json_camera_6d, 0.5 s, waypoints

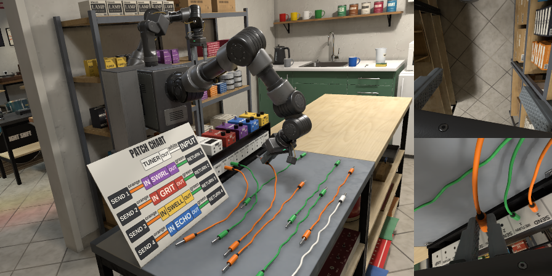R 223 82 1247, -35 57 74, -87 10 -49, 13. L -46 -485 2023, 8 95 31, -60 -20 77, 110. Base. Camera 576, -9 -95 -31
{"right": {"position": [0.223, 0.082, 1.247], "rotation": [0.351, 0.815, -0.461, -0.867, 0.096, -0.490], "gripper": 0.013}, "left": {"position": [-0.046, -0.485, 2.023], "rotation": [-0.792, 0.256, -0.554, -0.604, -0.202, 0.771], "gripper": 0.110}, "base": [0.000, 0.000, 0.000]}

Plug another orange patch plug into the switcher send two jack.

{"right": {"position": [0.183, 0.086, 1.308], "rotation": [0.705, 0.632, -0.323, -0.594, 0.276, -0.756], "gripper": 0.000}, "left": {"position": [-0.047, -0.485, 2.023], "rotation": [-0.793, 0.255, -0.554, -0.604, -0.201, 0.771], "gripper": 0.110}, "base": [0.000, 0.000, 0.000]}
